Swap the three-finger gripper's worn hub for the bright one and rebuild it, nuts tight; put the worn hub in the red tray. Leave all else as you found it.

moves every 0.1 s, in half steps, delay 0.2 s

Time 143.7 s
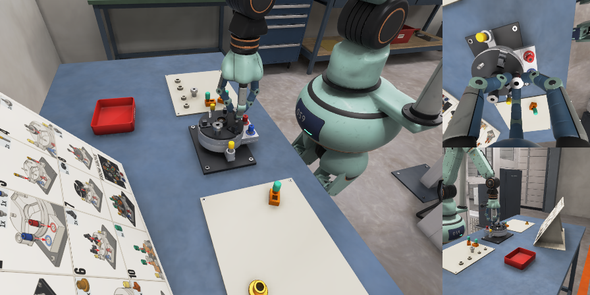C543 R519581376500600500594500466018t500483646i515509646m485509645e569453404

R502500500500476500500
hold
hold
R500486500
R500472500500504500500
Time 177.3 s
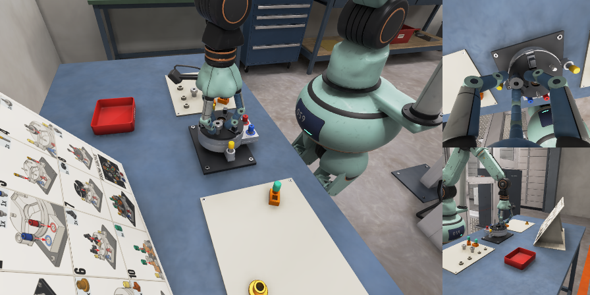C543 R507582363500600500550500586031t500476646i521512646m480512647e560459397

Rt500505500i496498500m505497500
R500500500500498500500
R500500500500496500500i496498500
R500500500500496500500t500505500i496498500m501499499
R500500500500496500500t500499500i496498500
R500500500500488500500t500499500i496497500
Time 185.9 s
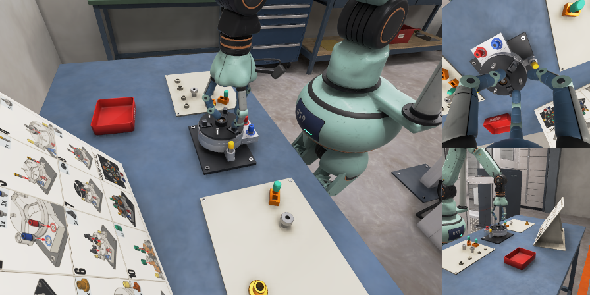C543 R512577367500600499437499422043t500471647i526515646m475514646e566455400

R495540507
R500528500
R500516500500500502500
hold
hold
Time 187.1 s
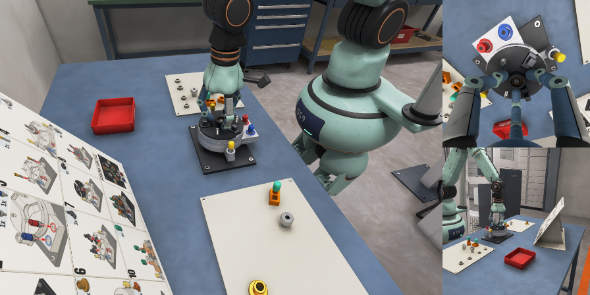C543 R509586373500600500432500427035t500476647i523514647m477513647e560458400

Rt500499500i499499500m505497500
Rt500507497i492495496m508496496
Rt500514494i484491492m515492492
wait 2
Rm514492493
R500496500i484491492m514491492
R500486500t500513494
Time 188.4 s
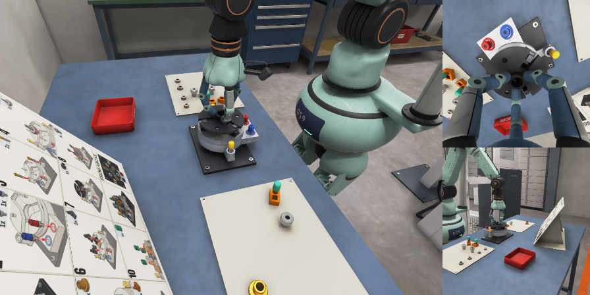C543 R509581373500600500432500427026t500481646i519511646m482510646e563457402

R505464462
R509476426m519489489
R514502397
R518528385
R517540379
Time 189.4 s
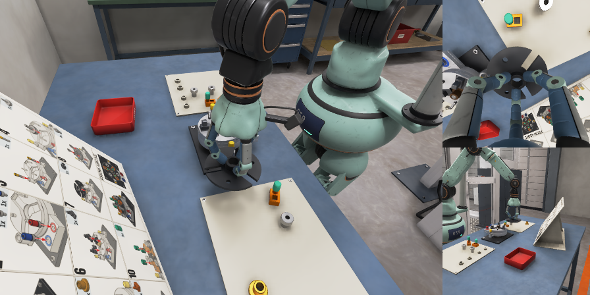C543 R516583329500600501432500427025t500481646i519511646m482510646e561465382

R504574464
R500558486
R500540500
R500522502
hold
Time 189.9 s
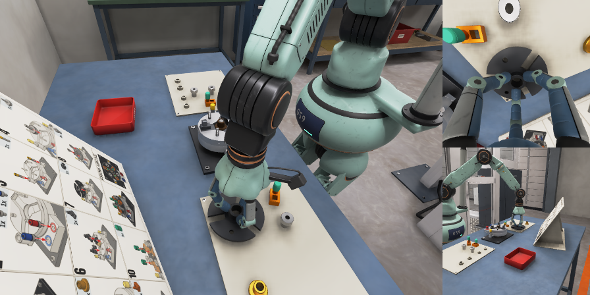C543 R518601317500600501432500427025t500481646i519511646m482510646e556478368

R500504500
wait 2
Rt500508496i490494495m511495495
Rt500499500i499500500m501500500
Rt500498500i502501500m498501500
Rt500496500i503502500m497502500
Rt500492500i507504500m493504500
Rt500490500i507504500m493505500
Rt500491500m493505500
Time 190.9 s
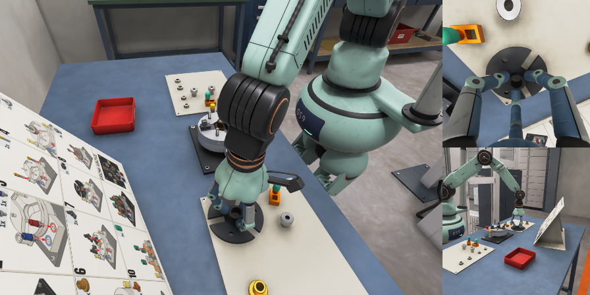C543 R518602317500600500432500427030t500478646i521512646m480511646e555480367

Rt500493500m495504500
Ri503501500m496503500
R500500500t500502499i497498499m503498499
R500492500t500511497i488493496m513492496
R500478500t500518495i480489492m521488492
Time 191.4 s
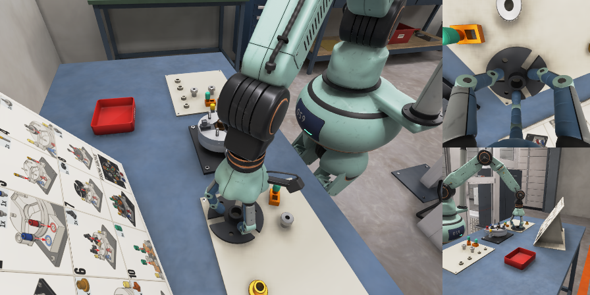C543 R518603317500600500432500427048t500467646i527516646m473516646e555480367

R498460510t500515495i482490492m518489492
R496444526t500494503i508505504m492505504
R493438554
R487444587
R483452611m493504502
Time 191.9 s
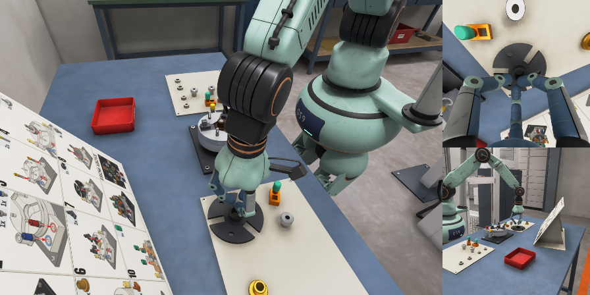C543 R517595319500600500432499427012t500482642i510506640m490506640e557474371

R483458619
R483458623
R483458623
R481470619
R482490613
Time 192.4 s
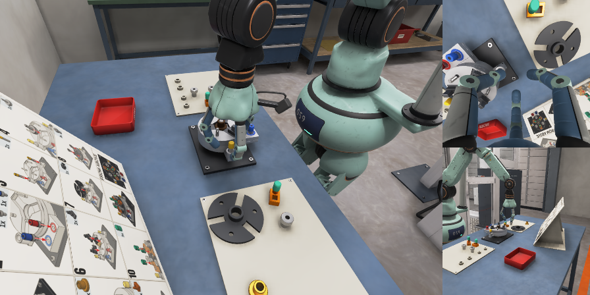C543 R513581348499600499432499427043t500471647i525515647m475515647e562460391

R487516587
R492538545
R497546518
R499540504
R500524502
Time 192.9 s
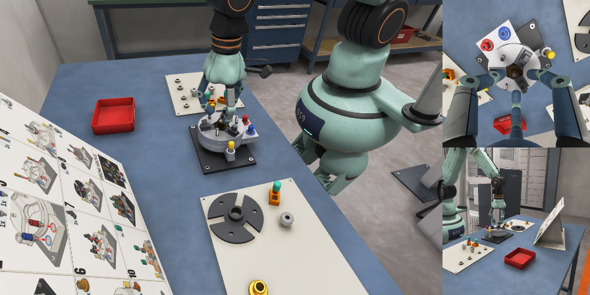C543 R509581373500600499432499427043t500471647i525515647m475515647e563457401

hold
hold
hold
Rt500505500i496497500m504497500
hold
Rt500505500i495497500m505497500
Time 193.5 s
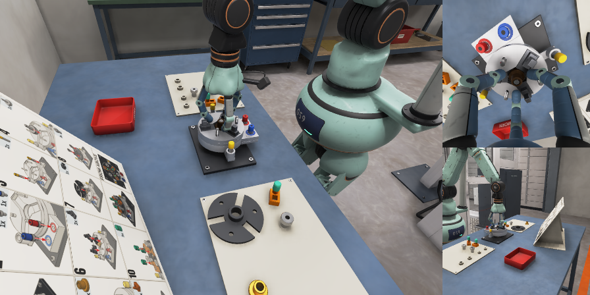C543 R509587373500600500432500427043t500471647i525515647m475515647e559459400

Rt500505500i495497500m505498500
Rt500505500i495497500m505498500
Rt500505500i495497500m505497500
Rt500505500i495497500m505497500
Rt500505500i495497500m505497500
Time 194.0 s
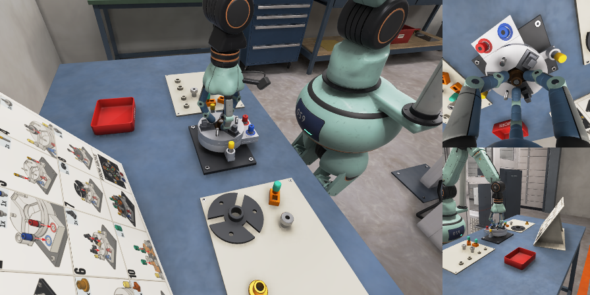C543 R509587373500600500432500427028t500478647i519511647m481511647e559459400

Rt500505500i495497500m505497500
Rt500505500i499499500m505497500
Rt500503498i495497497m504497497
R500502500t500508495i489494493m510494493
R500494498t500509495i486492492m512493492
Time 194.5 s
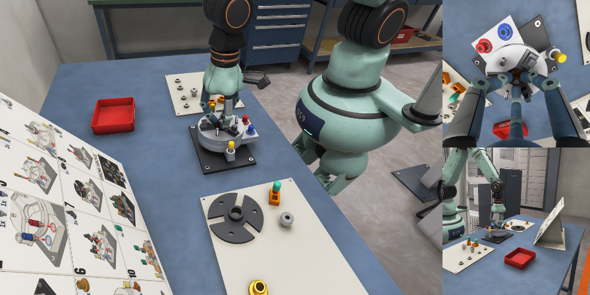C543 R509587373500600500432500427017t500484648i515508648m486508648e559459400

R500480500
R500470500i488493494
R500470500
R496466501t500509496m512494494
R489462502t500511495i486492492m514493493
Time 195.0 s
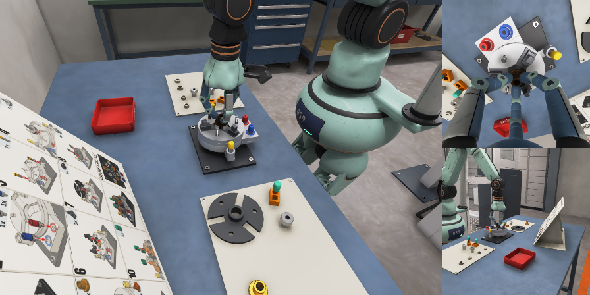C543 R509582373500600500432500427015t500484646i514508646m486507646e561457401

R468468511t500512494i484491491m516492491
R431480523i484490490
R401494532t500512494
R384504537m516492491
R377510540
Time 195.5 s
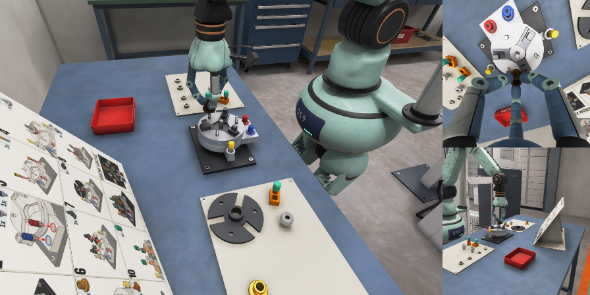C543 R499575376500600500432500427014t500485646i513508646m487507646e562457403

R377512540
R375512541
R377512540
R377512540
R377514540
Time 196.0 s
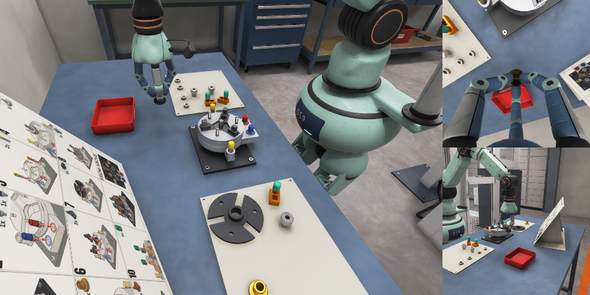C543 R465577387501600500432500427014t500485646i513508646m487507646e541471405

R377518540
R386526535
R416538526
R453548514
R483538505
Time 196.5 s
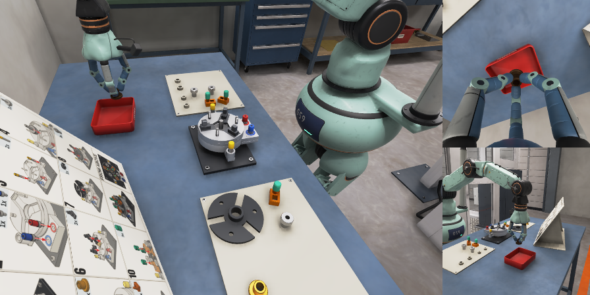C543 R434582397501600500432500427014t500485646i513508646m487507646e520499408

R496518501
hold
hold
hold
hold
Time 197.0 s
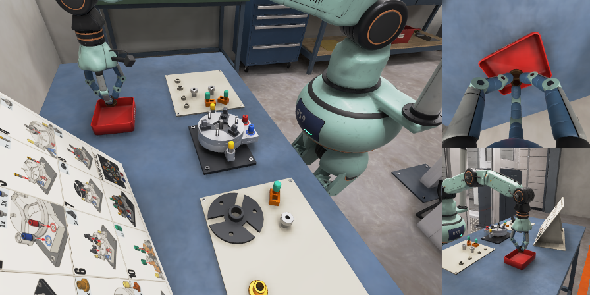C543 R430588398500600500432500427014t500485646i513508646m487507646e515512409

R500520500
R500544498
R500554498
R500552500
R500538500
R500522500
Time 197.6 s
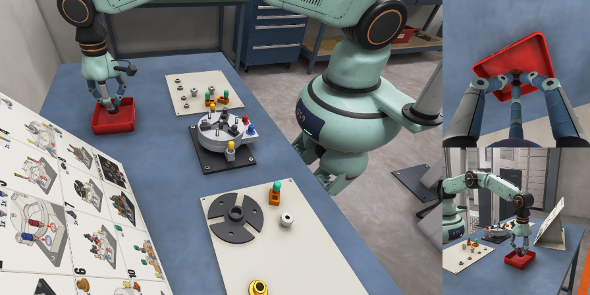C543 R430596398500600500432500427014t500485646i513508646m487507646e514515409

R500508500
hold
Ri485490491m517493491
hold
R500502500t500509496i489492494m513495494
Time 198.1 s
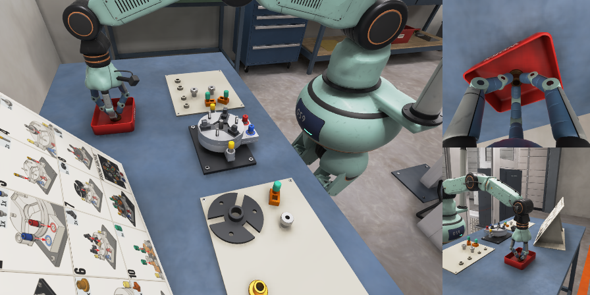C543 R430601398500600500432500427014t500485646i513508646m487507646e514517409

Rt500503499i496497498m504498498
Rt500499500i501500500m499500500
Rt500497500i503502500m497501500
Rt500495500i504502500m496502500
Rt500493500i506503500m495503500
Rt500495500
Ri503502500
hold
R500498500
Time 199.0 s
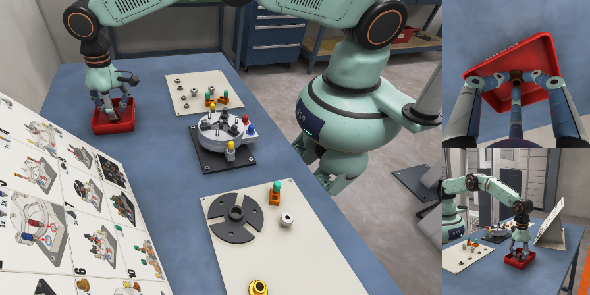C543 R430602398500600500432500427028t500478646i519511646m481510646e514517409

R500496500
R500484500
R500468500
R507446497
R520432489
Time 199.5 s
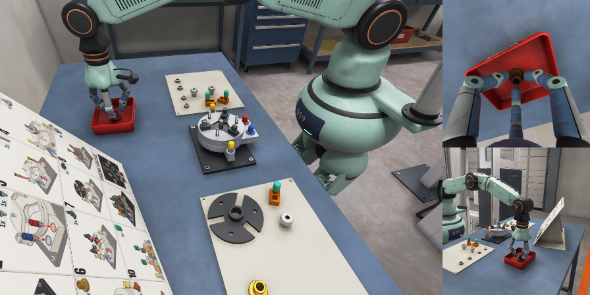C543 R430599398500600500432500427030t500477646i520512646m480511646e514516409

R554440471
R589458453
R612476442
R618490439
R616496441
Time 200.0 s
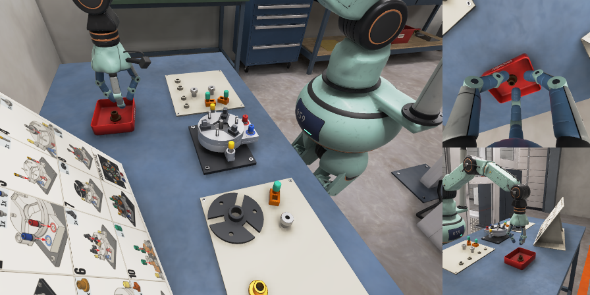C543 R444585391499600500432499427030t500477646i520512646m480511646e522495406

R614496439
R608498425
R594498413
R579498398
R566500388
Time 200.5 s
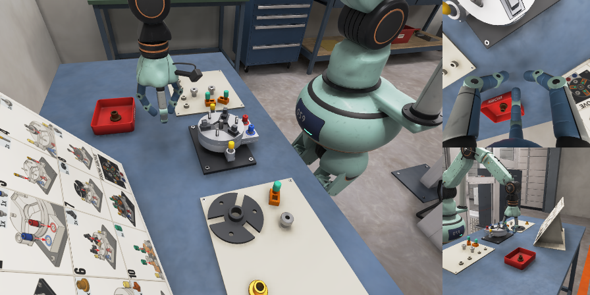C543 R475585373499600500432499427030t500477646i520512646m480511646e540473399

R561500385
R561500383
R559498382
R559500384
R561500383
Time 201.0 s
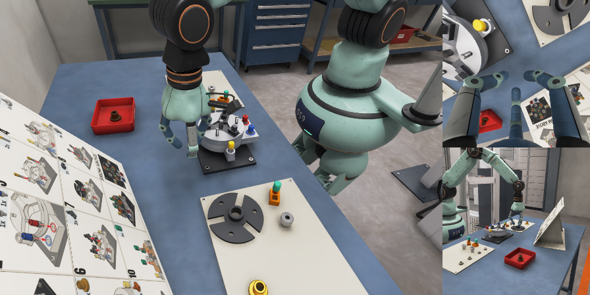C543 R493584342499600501432500427030t500477646i520512646m480511646e549471386

R561500383
R559498382
R559500384
R558500386
R558502386
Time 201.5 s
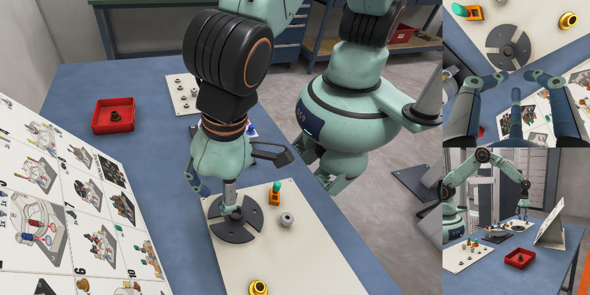C543 R510584310499600501432500427030t500477646i520512646m480511646e555476371

R555512396
R549524407
R530534442
R513540474
R501526494
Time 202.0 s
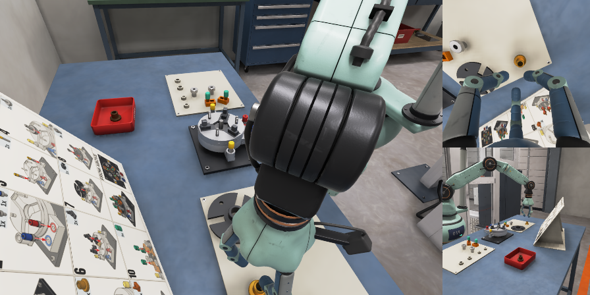C543 R524587283500600501432500427030t500477646i520512646m480511646e561488354

hold
hold
R500500500
hold
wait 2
R502516502
